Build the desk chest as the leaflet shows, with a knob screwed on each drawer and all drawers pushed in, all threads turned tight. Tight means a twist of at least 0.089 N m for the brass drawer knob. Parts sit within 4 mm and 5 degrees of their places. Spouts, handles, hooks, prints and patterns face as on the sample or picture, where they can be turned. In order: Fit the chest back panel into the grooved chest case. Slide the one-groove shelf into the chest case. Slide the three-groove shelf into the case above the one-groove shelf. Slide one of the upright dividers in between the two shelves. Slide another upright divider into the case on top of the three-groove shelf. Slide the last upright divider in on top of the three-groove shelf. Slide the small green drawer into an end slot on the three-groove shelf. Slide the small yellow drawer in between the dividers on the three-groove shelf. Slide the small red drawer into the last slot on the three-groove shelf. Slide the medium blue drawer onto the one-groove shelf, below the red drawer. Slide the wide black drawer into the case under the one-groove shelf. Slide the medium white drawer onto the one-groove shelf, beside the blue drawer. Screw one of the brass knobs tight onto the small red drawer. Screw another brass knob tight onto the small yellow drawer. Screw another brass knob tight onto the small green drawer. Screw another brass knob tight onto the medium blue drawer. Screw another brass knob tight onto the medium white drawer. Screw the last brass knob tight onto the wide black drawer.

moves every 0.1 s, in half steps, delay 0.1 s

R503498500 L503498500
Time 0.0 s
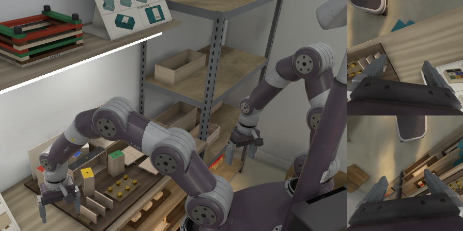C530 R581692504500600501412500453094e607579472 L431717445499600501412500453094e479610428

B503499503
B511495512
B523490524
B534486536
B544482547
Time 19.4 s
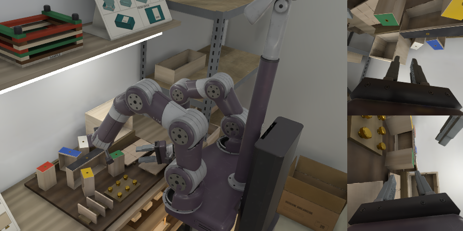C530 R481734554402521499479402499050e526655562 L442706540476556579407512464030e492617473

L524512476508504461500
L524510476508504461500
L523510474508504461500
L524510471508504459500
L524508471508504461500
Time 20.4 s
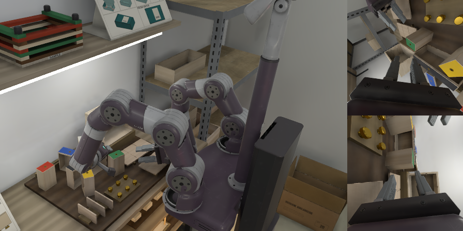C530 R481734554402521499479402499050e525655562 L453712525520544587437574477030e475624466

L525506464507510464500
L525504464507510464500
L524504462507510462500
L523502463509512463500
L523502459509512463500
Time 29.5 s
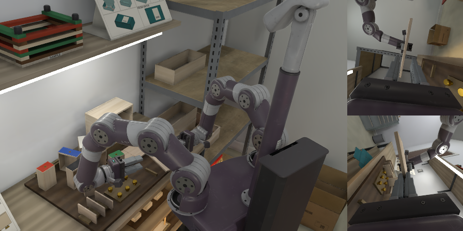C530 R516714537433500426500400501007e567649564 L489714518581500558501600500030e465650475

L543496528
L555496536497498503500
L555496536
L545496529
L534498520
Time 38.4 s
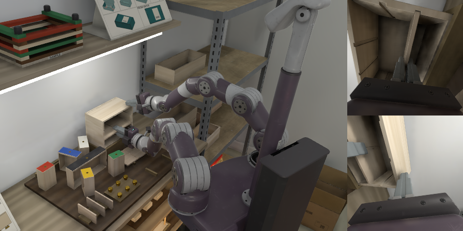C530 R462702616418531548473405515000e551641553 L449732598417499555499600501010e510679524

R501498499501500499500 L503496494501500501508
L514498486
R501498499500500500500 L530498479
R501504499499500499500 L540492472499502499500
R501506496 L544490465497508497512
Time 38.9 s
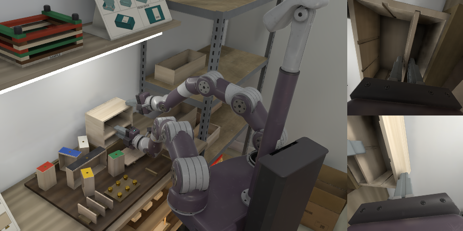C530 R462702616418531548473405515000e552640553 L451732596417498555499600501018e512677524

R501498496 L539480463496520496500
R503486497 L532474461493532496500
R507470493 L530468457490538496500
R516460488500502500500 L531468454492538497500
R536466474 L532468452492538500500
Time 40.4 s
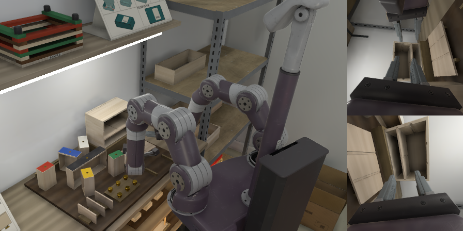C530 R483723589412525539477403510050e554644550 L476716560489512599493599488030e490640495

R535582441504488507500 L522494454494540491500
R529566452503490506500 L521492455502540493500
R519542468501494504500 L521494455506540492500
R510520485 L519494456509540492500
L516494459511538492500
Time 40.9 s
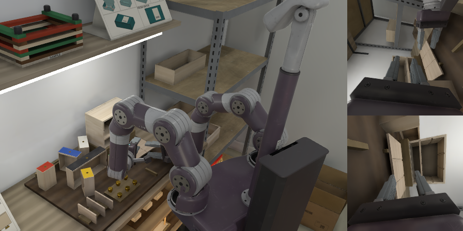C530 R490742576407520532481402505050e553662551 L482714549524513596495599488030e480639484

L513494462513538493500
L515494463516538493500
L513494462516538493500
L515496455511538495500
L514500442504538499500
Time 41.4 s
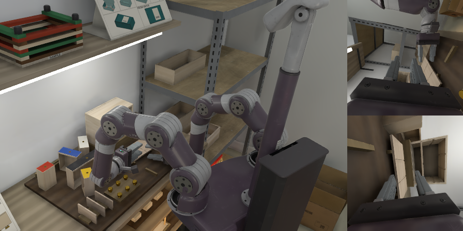C530 R491743576407520531481402505050e553663551 L485713539555500583500600500030e472647480

L514502431497538503500
L513502430496538504500
L510504438497536503500
L506502455500528500500
L503500472499520499500
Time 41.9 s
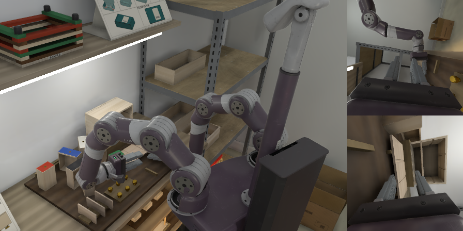C530 R491743575407520531481402505050e553663551 L488714522579500561499600500030e467650476

L503500486
L504498496500504500500
hold
hold
hold
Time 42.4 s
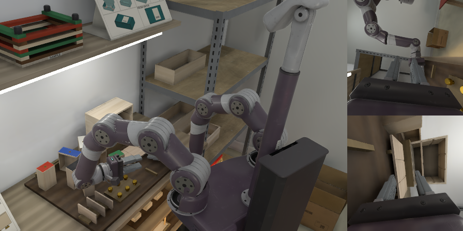C530 R491743576407520531481402505050e553663551 L488714519585500553500600500030e466652476

hold
L506500500
hold
L504498501
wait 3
R494504500
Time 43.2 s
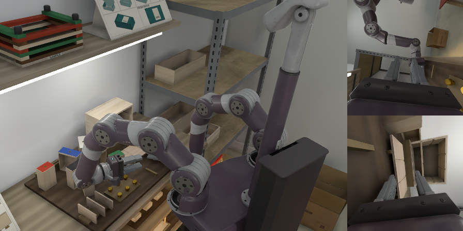C530 R491743576407520531481402505050e553663551 L488714519585500553500600500030e466652477

R484510501
R476514504499500501500
R473514507
R473508507
R476500507
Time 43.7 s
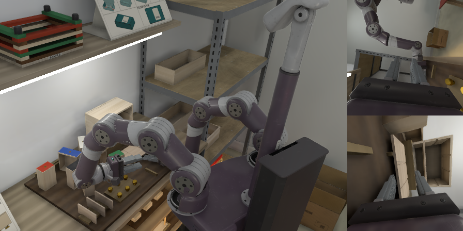C530 R485746577407520531481402506050e551667550 L488714519585500553500600500030e466652477

R481498507
R484498507
hold
R499496501
hold
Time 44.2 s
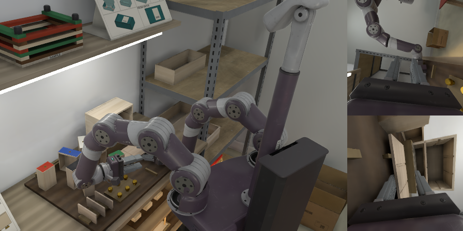C530 R480746578407520531481402506050e549668550 L488714519585500553500600500030e466652477

R501498499500500500460
R503498500500500500460
R503498500500500500471
hold
hold
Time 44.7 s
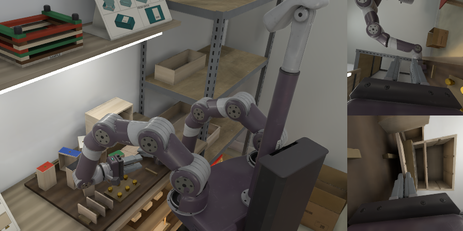C530 R480746578407520531481402506007e549668550 L488714519585500553500600500030e466652477

hold
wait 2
R503482500
R507466499501498501500
R527452496504490504500
R550448494507480507500
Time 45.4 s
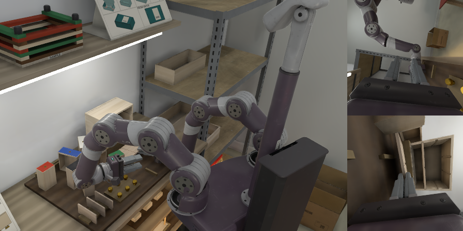C530 R481743578407520531481402506006e549665550 L488714519585500553500600500030e466652477

R567452483508470509500
R574458470508464509500
R570464457507462507500
R565468449504462504500
R556470443501462504500
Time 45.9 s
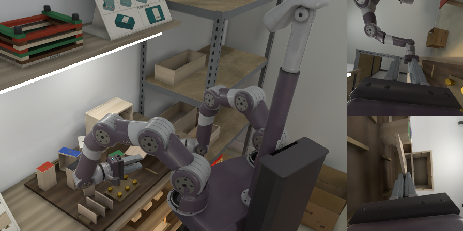C530 R496732572401514508486401495006e562656559 L488714519585500553500600500030e466652477

R549472441499460504500
R541472441497460506500
R536474443497460506500
R531474443496460504500
R526474444494460503500
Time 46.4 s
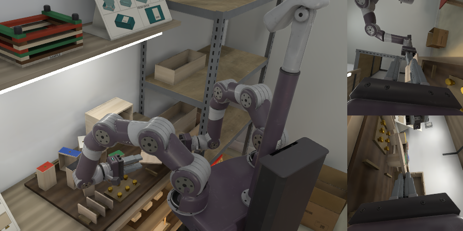C530 R508725558404511475491401491006e570651564 L488714519585500553500600500030e466652477

R522472448493460504500
R519472451491462506500
R518474452491462506500
R516476456491462506500
R515476461493462504500
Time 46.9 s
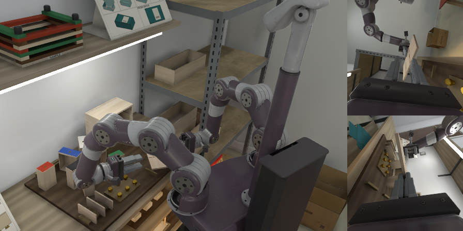C530 R514719545417506444496400495006e571649565 L488714519585500553500600500030e466652477

R513478465493466504500
R510482473494474503500
R507488482494482503500
R504492490
hold
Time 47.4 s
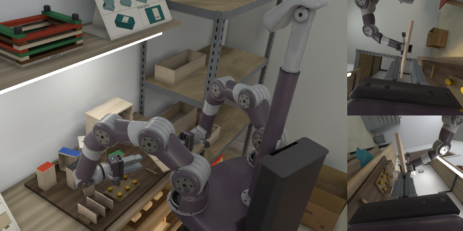C530 R516715537435501424499400500006e567649564 L488714519585500553500600500030e466652477

hold
hold
L514498506500500500492
L525498515
L543498525
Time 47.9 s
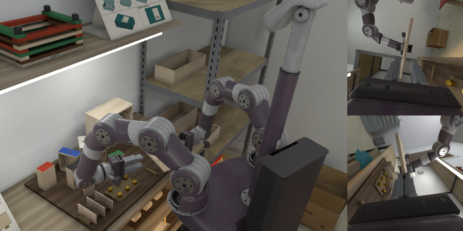C530 R516714537436500423500400500006e567649564 L490714520585500553500600500022e467651477

L555498534500500500500
L553498532
L543498525
L534498518
L525498512
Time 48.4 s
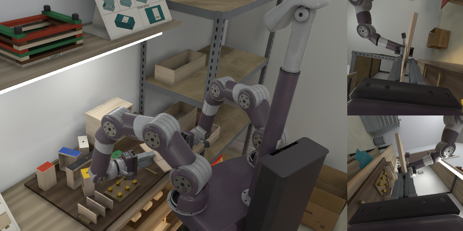C530 R516714537436500424500400501006e567649564 L501714527585500553500600500022e472649484

L514498506
L507498502
hold
L501498499500500500478
hold
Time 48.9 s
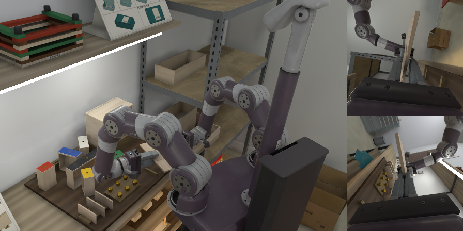C530 R516714537436500424500400500006e567649564 L504714529585500553500600500022e473649486

hold
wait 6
L499498499
hold
hold
hold
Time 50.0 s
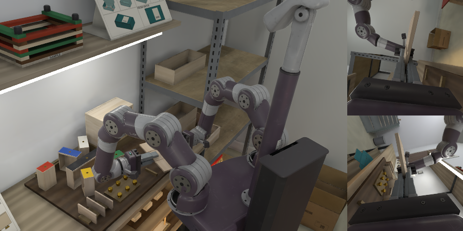C530 R516714537435500424500400501006e567650564 L504714529585500553501600500010e473649486

R503498500500500500534
R504498501
R512498513
R524494524501502501500
R532472539501512501500
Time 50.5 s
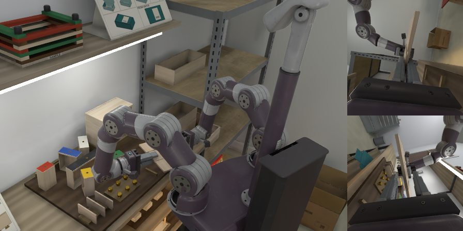C530 R517714538435500424500400501040e567650565 L503714529585500553500600500010e473649486

R535444547500524500500 L504498501
R529424544501532499500 L503498509503496500500
R515420538501536499460 L501500518507488502500
R489440541504538496500 L497502534508478503500
R465468547506538492500 L494502545510470504500
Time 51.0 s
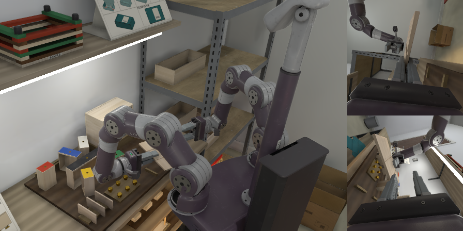C530 R523699550418501442499400499040e580635564 L503714532582499558500600503009e474649486

R448488553507536490500 L491504545504464507500
R441496557509538489500 L491506539498462510500
R434498561509540489500 L492504532494462511500
R430498565506540489500 L494502528494462511500
R422498569506540489500 L492502527494462511500
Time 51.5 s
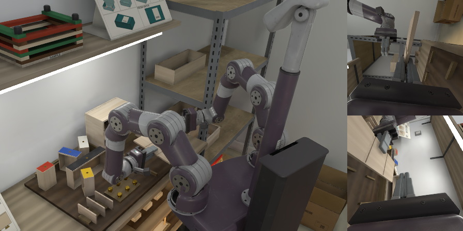C530 R508696565405512473489401495000e579626558 L501716542559504580491600502009e477647487

R421500574503540489500 L492504527494462511500
R418502576502542490500 L491504525496462510500
R418502579502542490500 L491502525497462508500
R418502579499540490500 L490500524498462507500
R419504581497540491500 L488500522500460506500
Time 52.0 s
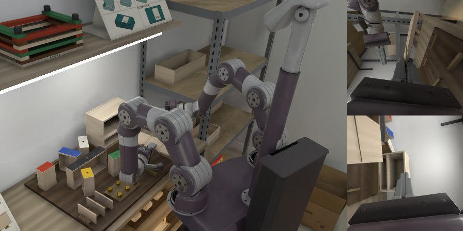C530 R487696585402520507479402499000e569626553 L498717550528511595483598493009e484642490

R424506582497542491500 L487498524501460504500
R426508582496542490500 L487498524503460503500
R433508581496540490500 L485498522506462500500
R439510578496538490500 L483496522507460499500
R455508557496530493500 L481496524509460497500
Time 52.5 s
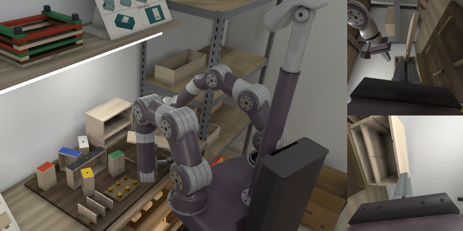C530 R468698606412529538474404511000e558632552 L494717556493510599484598489009e495642498

R471506536497520494500 L481496524510460496500
R488502517 L480496525511462495500
L477498528511462495500
R501498499500502500500 L474498533509462494500
L473500535509460494500
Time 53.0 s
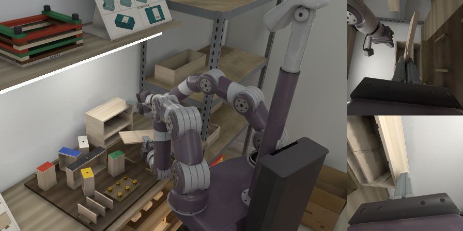C530 R462699613418532548472405516000e553637552 L488717562460503592491599493009e510646508

L471500539507460493500
L471500542507460493500
L472500543509462494500
L471502545507462496500
R500498497 L471504548506462497500
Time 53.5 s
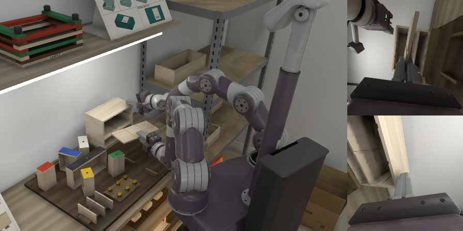C530 R462699613419532548472405517000e552637552 L480718573431500573497600498009e522650516

L474502545504464499500
L481502535504472499500
L488500522504482499500
L494498511
L500498503500498500500
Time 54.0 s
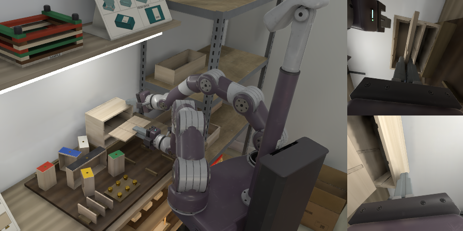C530 R462699613419532548472405517000e552637551 L475719582415499553499600500009e527656521

L501496499
hold
hold
hold
R500502503 L494496503501504501500
R500506508 L489496505501508501500
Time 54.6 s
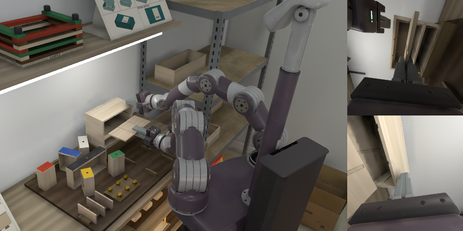C530 R462699613419532548472405517000e552638551 L475719582415499553499600500009e527657522

R500510508501500499500 L484498507501510501500
R500510506 L484498507501508501500
R501510501 L486496508
R501508499 L487496507
L490498507
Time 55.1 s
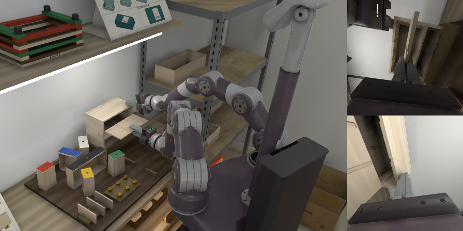C530 R462702615419532548472405516000e552640553 L470719584419498558498600501009e523657521

L489500505
L487500507
L487498507
hold
hold
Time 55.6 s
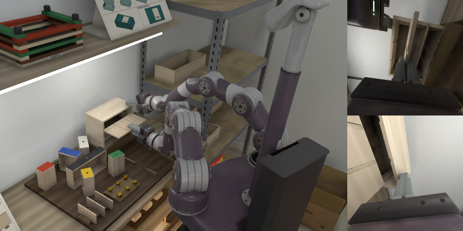C530 R462702615419532549473405516000e552641553 L468719586419498558498600501009e521658522

hold
R503508497 L489496505
R503510497 L479498512
L464498521
L456498526
L453496529
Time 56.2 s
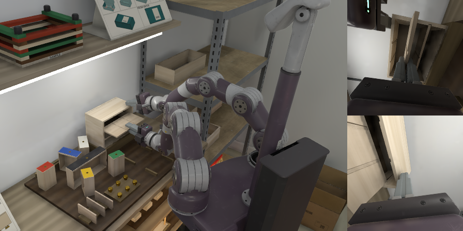C530 R462702615418531549473405516000e552641553 L465719588419498558498600501009e518660522

L450496529
L450496529
L451496527
L463496522501500501500
L470496515
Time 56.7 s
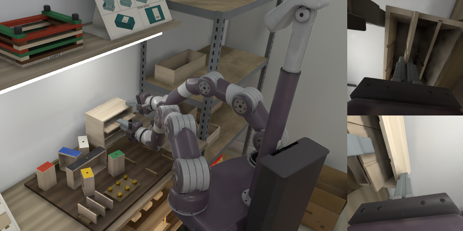C530 R462702615418531549473405516000e552641553 L453719595418498558498600501009e512664523

L477496511
L481496510
hold
hold
L497496500500500500510
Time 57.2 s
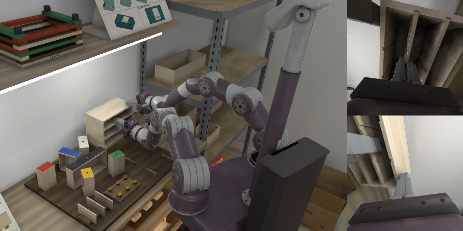C530 R462702615418531549473405516000e552641553 L449719598419497558498600501009e510667523

R501508499 L503496494500500500509
R501498499 L514500486
R503486497 L527500476
R507470496500500500500 L533498465500500497500
R516460488 L532500447497500491504
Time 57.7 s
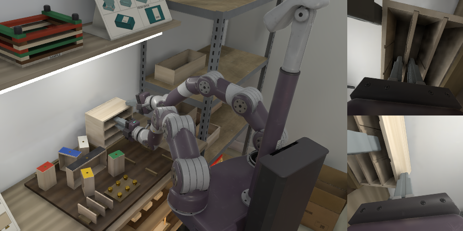C530 R462701615419532548472405516000e552640553 L451719596419497558498600501018e511665522

R534464475 L513498421493500481500
R546474464501498499500 L492500397492500472500
R531482454511492497500 L479502384491500464500
R501488446518484496500 L480502381492498463500
R476494443526476495500 L478502382492494463500
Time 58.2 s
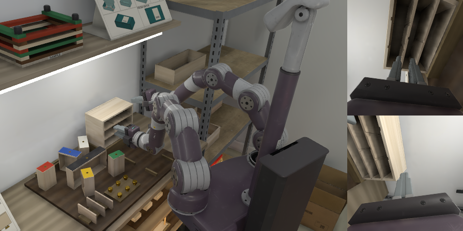C530 R469694609418531548472405513000e557630549 L453719575421515559516599496022e509647514

R464494443530474493500 L479504384491492462500
R461496443530474493500 L484504385492490460500
R461496443530474493500 L486502388496488462500
R463496441531474495500 L489504391498486463500
R463496441531474495500 L491504395499484462500
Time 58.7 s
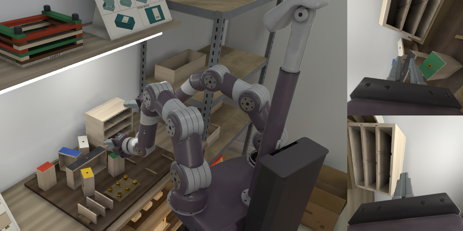C530 R461693595410525536467407482000e554631545 L448720547427544553548587493022e503628497

R464494443531474495500 L492504399501482463500
R464496443531474495500 L493502404502480465500
R464498443531474495500 L495502405502478465500
R464496443530474493500 L496502407501476466500
R467496446530474493500 L496502407501474469500
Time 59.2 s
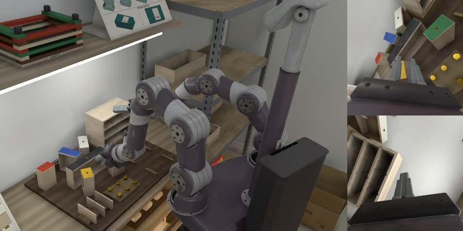C530 R450692580405522521470419449000e550633542 L446721521438565544574568504022e499617481

R468496444531474495500 L496502407499472470500
R470496446531474495500 L497502408496470473500
R468498447531474495500 L499502409493468476500
R470498449531474495500 L500504411495468477500
R471498450531474495500 L502504412495466477500
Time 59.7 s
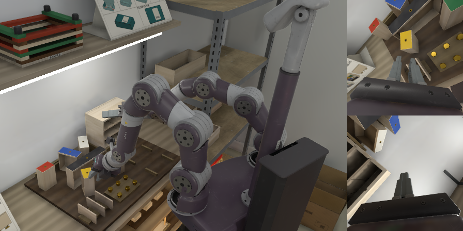C530 R441692565403524506481439423000e546636539 L444722498448580529585547523022e498611469

R473498449530472493500 L503504414495466477500
R475498451530472493500 L506504417495466477500
R475496451528472495500 L507504418496466479500
R475498454528472495500 L509504420496466479500
R477500456528472495500 L510504421498466477500
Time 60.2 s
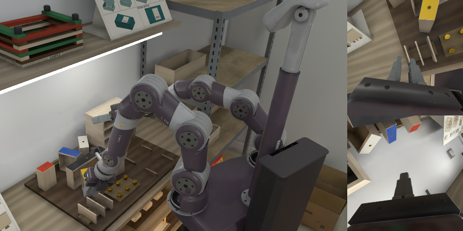C530 R433692553405530490499463407000e542638536 L445724477459590513583531546022e497608461

R480500459528472495500 L511506422499466479500
R481500460526472495500 L510506424500466480500
R482498464526472495500 L511506425500468480500
R486500471521476496500 L512504438500472483500
R492498477514480497500 L512504455500478486500
